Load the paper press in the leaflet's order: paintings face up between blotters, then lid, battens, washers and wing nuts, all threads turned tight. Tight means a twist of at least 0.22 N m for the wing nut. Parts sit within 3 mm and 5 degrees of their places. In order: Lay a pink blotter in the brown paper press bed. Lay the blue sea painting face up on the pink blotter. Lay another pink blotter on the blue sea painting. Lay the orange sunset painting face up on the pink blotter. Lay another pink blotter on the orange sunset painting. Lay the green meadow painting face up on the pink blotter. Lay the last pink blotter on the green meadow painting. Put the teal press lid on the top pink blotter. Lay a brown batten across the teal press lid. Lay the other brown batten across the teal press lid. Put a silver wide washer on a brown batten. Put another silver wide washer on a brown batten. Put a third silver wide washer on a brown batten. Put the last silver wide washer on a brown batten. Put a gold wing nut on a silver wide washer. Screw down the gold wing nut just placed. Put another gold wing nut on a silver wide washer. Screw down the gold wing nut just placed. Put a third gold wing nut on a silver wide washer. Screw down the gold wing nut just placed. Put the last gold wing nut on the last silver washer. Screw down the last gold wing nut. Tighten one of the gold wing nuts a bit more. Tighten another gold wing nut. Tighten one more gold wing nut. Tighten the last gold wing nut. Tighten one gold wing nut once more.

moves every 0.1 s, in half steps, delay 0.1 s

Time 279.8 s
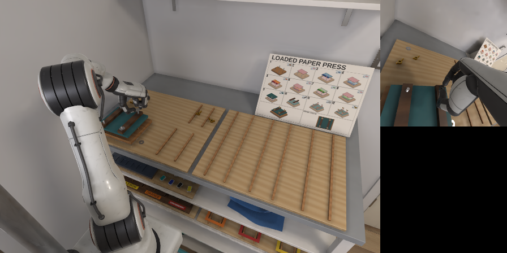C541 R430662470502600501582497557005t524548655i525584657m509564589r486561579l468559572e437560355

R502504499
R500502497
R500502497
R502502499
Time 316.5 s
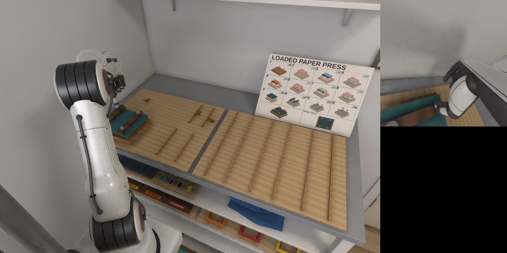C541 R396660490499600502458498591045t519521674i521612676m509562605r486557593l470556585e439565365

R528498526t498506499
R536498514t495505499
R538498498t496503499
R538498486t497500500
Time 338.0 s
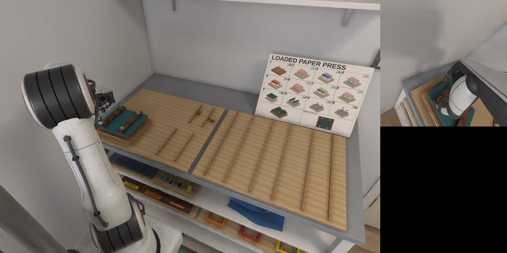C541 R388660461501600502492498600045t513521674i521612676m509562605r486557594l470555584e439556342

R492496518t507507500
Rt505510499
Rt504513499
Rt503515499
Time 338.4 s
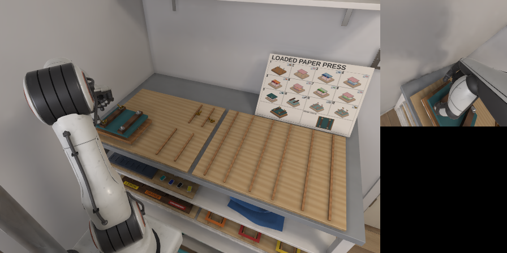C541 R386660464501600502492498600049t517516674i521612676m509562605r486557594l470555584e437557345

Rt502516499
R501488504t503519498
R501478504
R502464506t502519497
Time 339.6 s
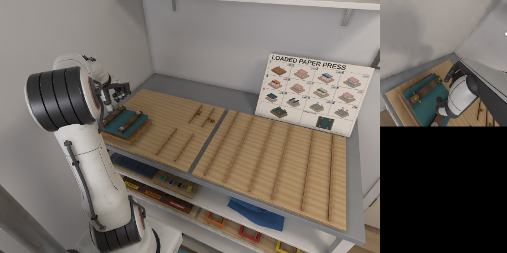C541 R411651465500600502506498600029t523530663i523600658m509562605r486557594l470555584e444555336

R611518499500520497500t502509497i501495500
R611516499500520497500t502510497i501497500
R611516499500518497500t499496501
R612518498500518497500t499497499i500496499m500500497r500501496l500501497
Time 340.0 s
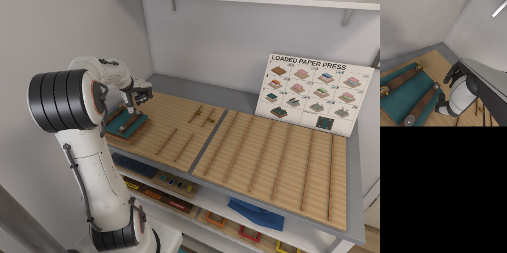C541 R435655465500600502520498598016t524539655i525593657m509562605r486557594l470555584e447554335

R612518498500520497500t500503499i499500500m500500501r499500500l501500500
R608518499500520497500t501504499i500499500m500500501r500500501
R611518499500520497500t501504499i500498499m500500497r500500498l500500498
R611518499500518497500t500501500i500499500m500501501r500500501l500500501
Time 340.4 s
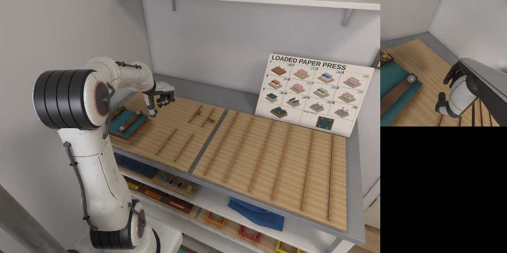C541 R459660465500600502534498594015t524540655i525591656m509561605r486557593l470555584e449555336

R611518499500518497500t500502500i499501500r500500501
R611518499500518497500
R611516499500520497500i500501500
R611516499500520497500
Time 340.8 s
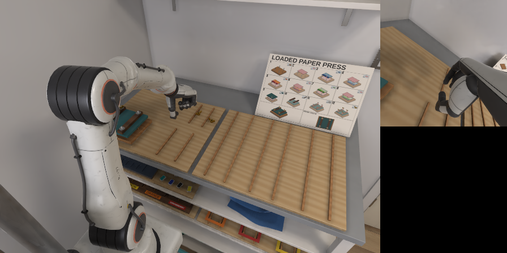C541 R483664465501600501546499589014t524541654i524591656m509562605r486557594l470555585e452556341

R611518499500518497500
R603520500500518497500
R595526499500516497500
R571528499503512497500
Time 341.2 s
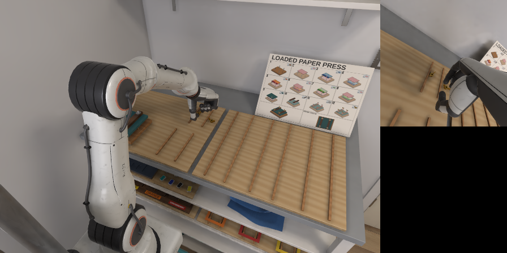C541 R506669466500600501558499581014t524542654i525591656m509562606r486557594l470555585e458558349

R543528500503508497500
R520520499
R507508499
hold
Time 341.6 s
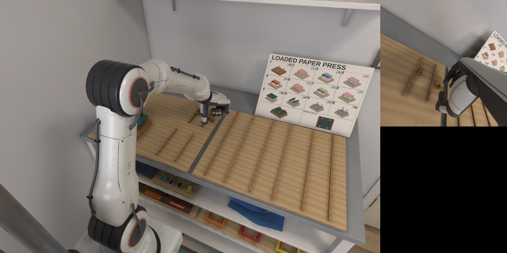C541 R517675466501600501563498577014t524542654i525591656m509562606r486557594l470555585e462560353

hold
hold
hold
hold
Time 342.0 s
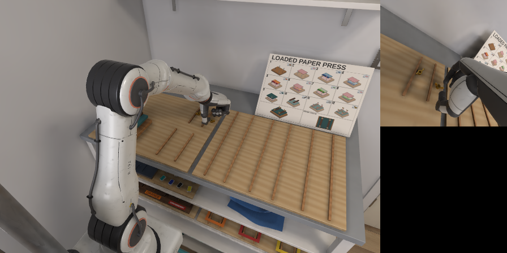C541 R517675466501600502563498577014t524542654i525591656m509562606r486557594l470555585e462560354

hold
R499508508
R502518517500498500500
R503524519500496500500
R503522513
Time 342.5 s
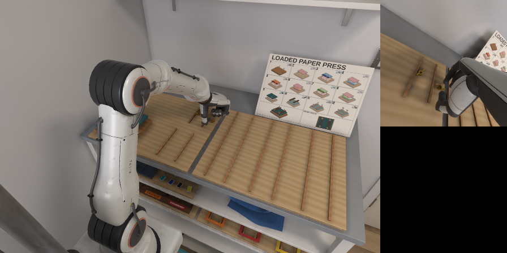C541 R517677468502600501563498578014t524542654i525591656m509562606r486557594l470555585e463561356

R501520504
R500518500
R499508498
hold
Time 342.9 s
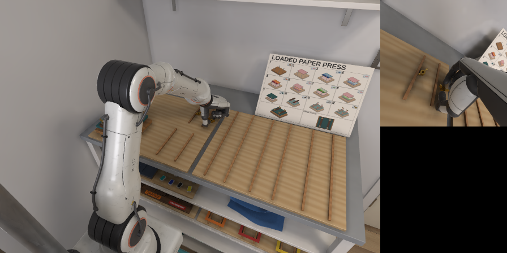C541 R518682470501600501562498579014t524542654i525591656m509562606r486557594l470555585e465563360

hold
hold
Rt500503500i500498500
Rt500505500i500495500
hold
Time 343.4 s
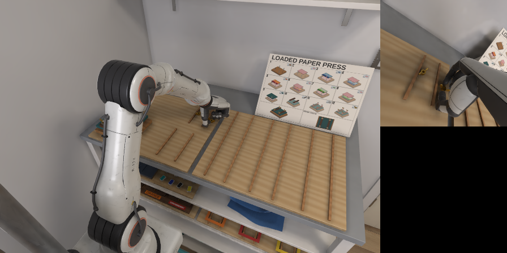C541 R518682470502600502562498579012t524543654i525590656m509562606r486557594l470555585e465563360

Rt500503500i500495500
Ri500495500
Rt500502500i500495500
Rt500503500i501495500
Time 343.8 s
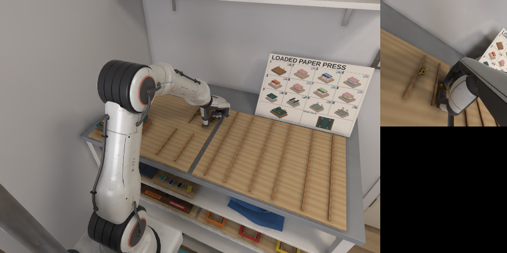C541 R518682470502600502562498579004t524547654i525584657m509562606r486557594l470555585e465563360

Rt500503500i501495500
Rt500500499i500499499
R500500497t500502498i500498498m500500498r500500498l500501498
Rt501504498i501496497m500499495r500500496l501500496
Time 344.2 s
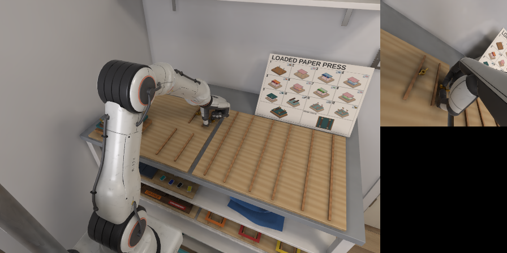C541 R518682470502600502562498579002t524548654i526581657m509562606r486557594l470555585e465563360

Rr500500496l501501496
Rt501505499i501495499m500500495r500500496l501501496
Ri500495498m500500495r500500496l501501496
Rt500505498m500500496r500501496
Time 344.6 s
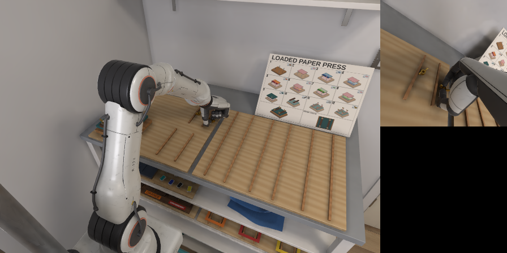C541 R518683470502600502562498579001t524549654i526580656m509562599r486557588l470557579e465563360

Rt501506498i501494498m500500496r500501496l500501497
Rm500500496r500501496l500501497
Rm500500496r499501496l500501497
R499494498m500501496r499501497l500501497
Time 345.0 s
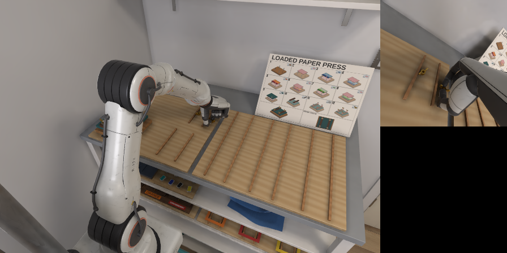C541 R518682470502600502562498579000t524549654i526580657m509562593r486558583l470558575e465563360

R497486497
R490474495m500502498r500502498l500501499
R476466491500502500500
R448466487500504500500
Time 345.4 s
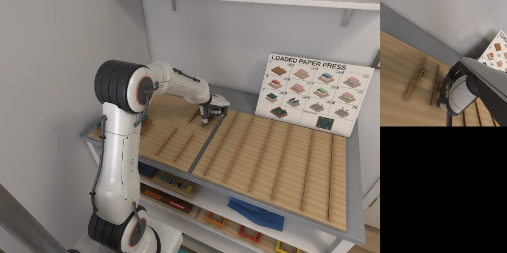C541 R516679469502600502562498578001t525549654i526580657m509564590r486560580l469559573e464562358

R423472479500506500500
R408474474499508498500
R401476472497508500500
R396478472498508501500
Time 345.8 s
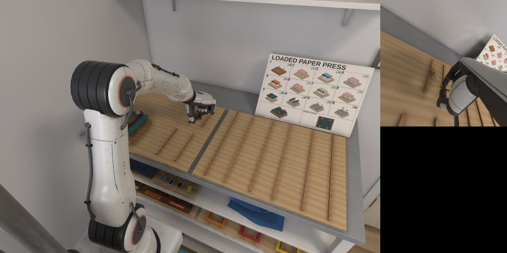C541 R499673465503600502566497575002t525549655i526580657m509564590r486560580l469559573e456558350

R398480472498508501500
R398480472498508501500
R398478472498508501500
R397478470497508503500
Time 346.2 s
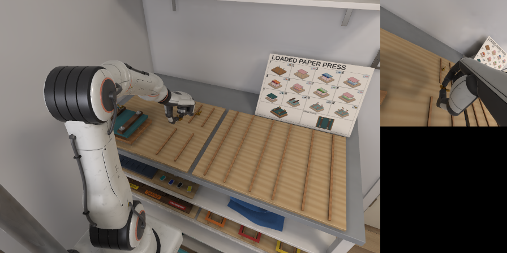C541 R477668459503600502571496570002t525549655i526580657m509564590r486560580l469559573e450555341

R398480472497508503500
R398480472497508503500
R398480472497508503500
R400478473497508503500
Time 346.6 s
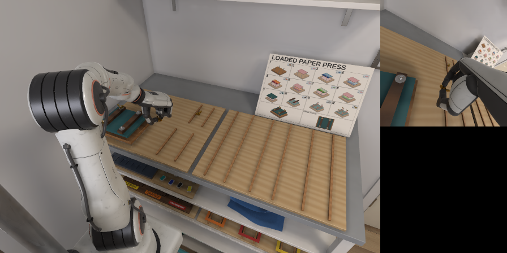C541 R455664453504600502575496565002t525549655i526580657m509564590r486560580l469559573e447554335

R398480472497508503500
R398480472497508503500
R400480473498508504500
R410490475497508503500
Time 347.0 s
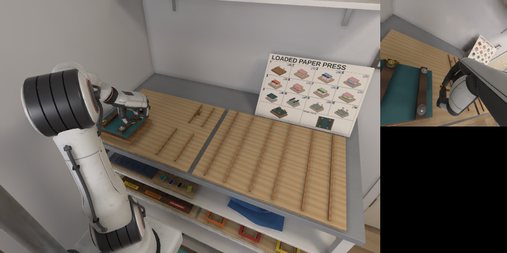C541 R433659447504600502580496560002t525549655i526580657m509564590r486560580l469559573e444554334

R422500478497506503500
R444510485497504503500
R469516492
R489512496
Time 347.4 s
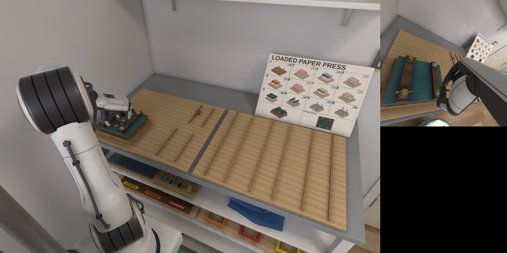C541 R418660443504600501582496557002t525549655i526580657m509564590r486560580l469559573e440555337

R497504497
hold
hold
hold
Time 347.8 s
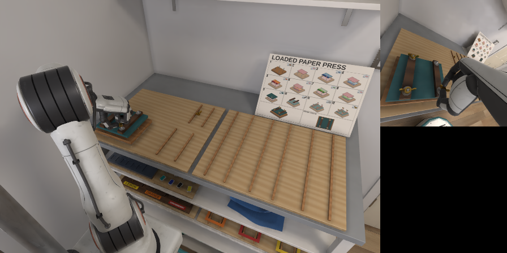C541 R417661442503600501582498557002t525549655i526580657m509564590r486560580l469559573e440555338

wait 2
R502500499
R503506500
R503510500
R502508499
R500506497501500502500
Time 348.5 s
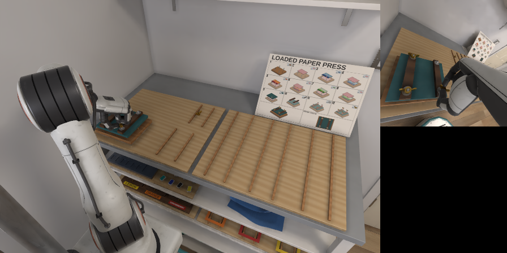C541 R417662443502600500582498557002t525549655i526580657m509564590r486560580l469559573e439555338

R502506499
R502506499
R502508499t501505498i501495497m500500499r499501499
R502506499t501504499i501496498
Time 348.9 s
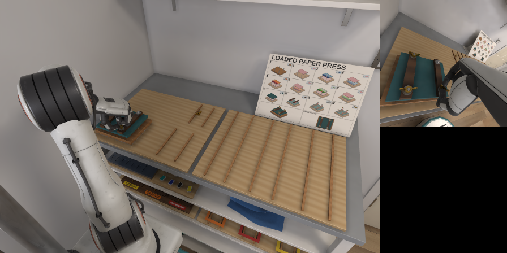C541 R417664443502600501582498557001t525549654i526580657m509564590r486560580l469559573e439555339

R502498499i501495497
Rt500505498
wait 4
Rt500504498i500496498
Rt500501499i500499499
Rt500499500i500501500
Rt500499500
Rt500498500i500502500
Rt500497500i500503500
Rt500495500i500504500
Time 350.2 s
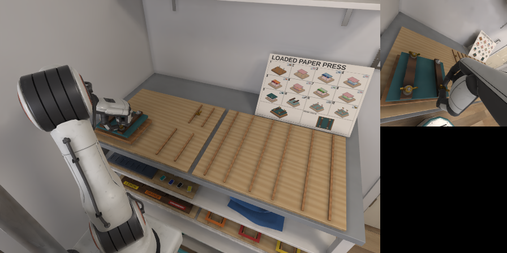C541 R417664443502600501582498557004t525548654i526582657m509564589r485561579l469559572e439555339

Rt500498500i499505500m500499504r500499502l500499502
Rt500501500i499503500m500499508r501496505l500500504
Rm500499508r500498508l501498505
Rt500499500i500502500m499500509r500499505l502497508
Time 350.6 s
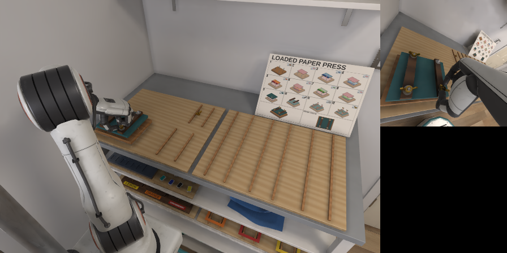C541 R417664443502600501582498557009t525545654i525587657m509563593r486559582l468559575e439555339

R503494500t499493500i499508499m499499508r500500503
R504488502t498486503i498513500m500500503r500500503l501498504
R507486502t496485508i497515508m500500503r500500503l500500503
R507488502t496486515i497516519r500500503l500500502
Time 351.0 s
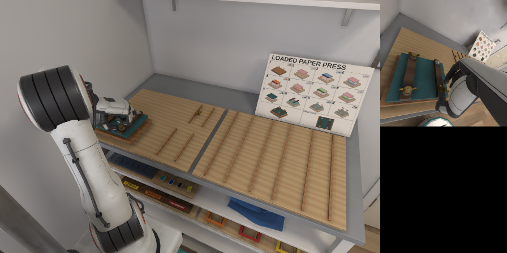C541 R417663443502600501582498557019t524538655i524596656m509562603r486557589l470555582e439555338

R506488500t499489517i499507515m500500503r500500503
R504486502r500500503
R505486503t501493505i500501502
R505488503t501499501
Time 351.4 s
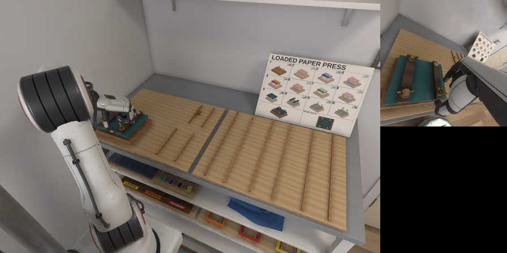C541 R418660444502600501582498557043t521521674i522609674m509562606r486557593l470555584e440555338

R505492503
R507496502
R507500502502500499500
R505500503
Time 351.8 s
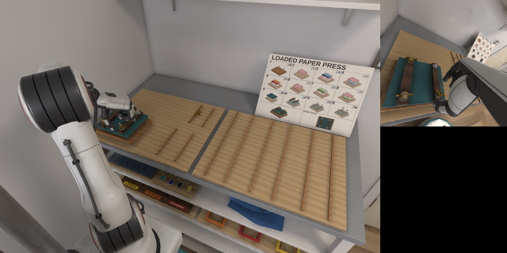C541 R419659445502600501582498557045t522521676i521612676m509562606r486557594l470555584e440555337

R505498503
R505498503
R506500500
R504500505
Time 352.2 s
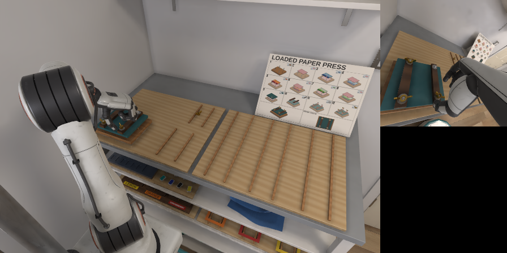C541 R420659446502600501582497557045t522521675i521612676m509562606r486557594l470555584e440555338

R500498516
R497498527
R506500532
R518498530
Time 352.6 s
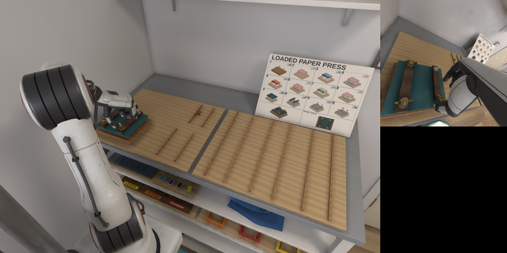C541 R420659449502600501582497557045t522521675i521612676m509562606r486557594l470555584e439556341

R530498519
R536498508
R540498494t499504500
R534498481
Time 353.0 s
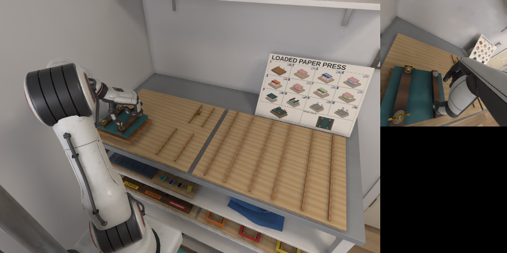C541 R425659454502600501582498557048t523517676i521612676m509562606r486557594l470555584e439556343

R525498468t496505499
R514500458t494504499
R499500459
R483500462t496499499
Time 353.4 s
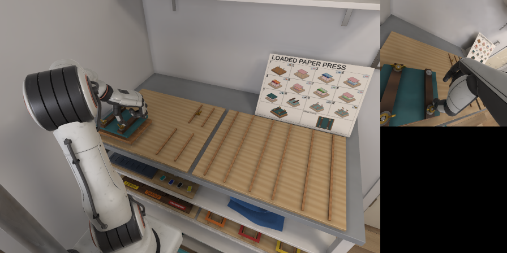C541 R430659449502600502583497556041t526525675i521612676m509562606r486557594l470555584e442555337

R471502472t495497499
R464500486t494497499
R463500503
R466500516t498497500
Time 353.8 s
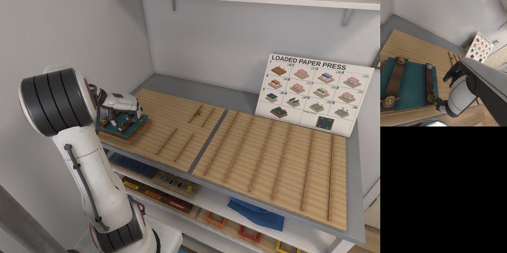C541 R425659444503600502582497557039t519527673i521612676m509562606r486557594l470555584e442555335

R477500528t501497500
R489498533
R506498534t504500500
R519498531t506502500
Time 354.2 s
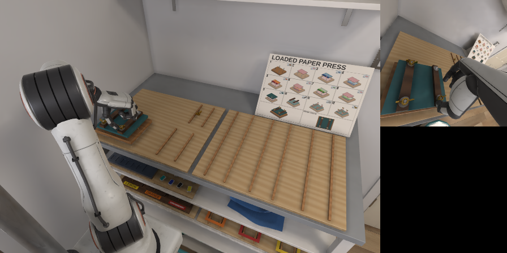C541 R420659449503600501582497557043t515523673i521612676m509562606r486557594l470555584e439556341

R531498523t506503500
R538498510t504505500
R540498494t502506500
R535498480t499506500
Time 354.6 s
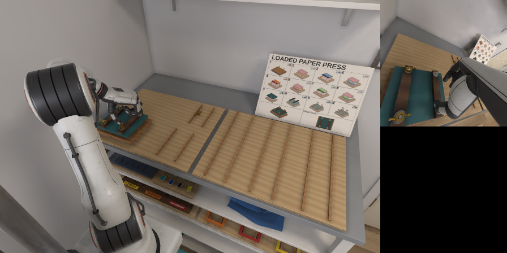C541 R425659454502600501582498557044t523522673i521612676m509562606r486557594l470555584e439556343

R525498470t497505500
R512500463t495503500
R497500460499500498500t495501500
R484500463t496498500
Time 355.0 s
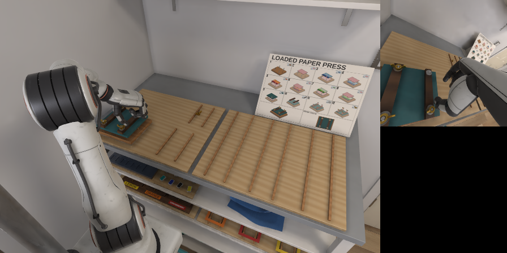C541 R431659449502600502582497557036t523530673i521612676m509562606r486557594l470555584e442555337

R470500475t497496500
R465500488t498495500
R464500502t498494501
R468500515t498495501
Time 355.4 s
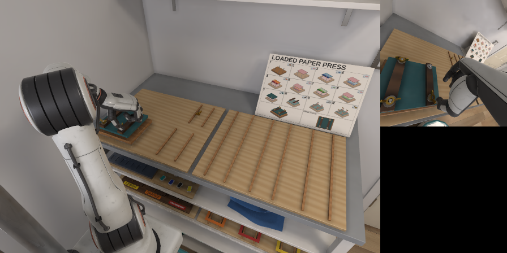C541 R425659444503600501582497556036t518530673i521612676m509562606r486557594l470555584e442555335

R478500527
R489498533t501497500
R505498536t503499500
R516498534t504501500
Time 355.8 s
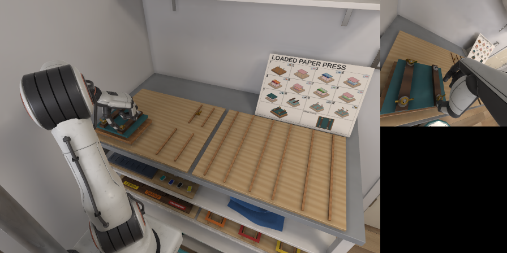C541 R420659449503600500582497557042t513524674i521612676m509562606r486557594l470555584e439556341

R531498523t505504500
R539498511t504506500
R539498496t502507499
R537498481t500507499
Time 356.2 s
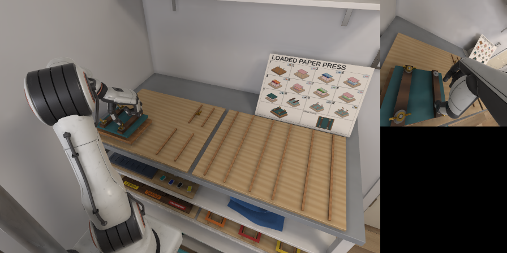C541 R425659454502600500582498557044t520522674i521612676m509562606r486557594l470555584e439556343

R528498468t498505499
R515500463t496503499
R498500462
R484500463t498498500
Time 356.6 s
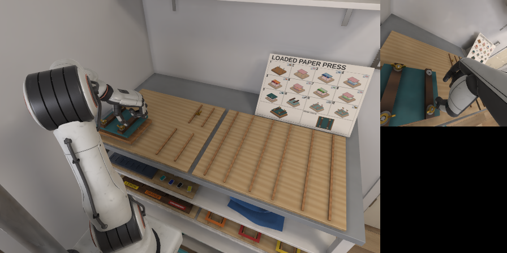C541 R430659449502600501582498557035t520531673i521612676m509562606r486557594l470555584e442555338

R474500473t499496501
R467500486t499495501
R465500499t499494501
R466500513t499494501
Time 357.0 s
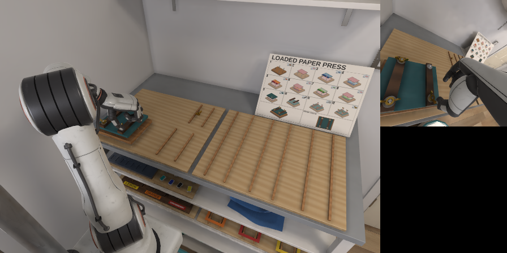C541 R425659444503600501582497556035t518531672i521612676m509562606r486557594l470555584e442555335

R478500527t501495501
R488498535t503496501
R505498536
R518498532
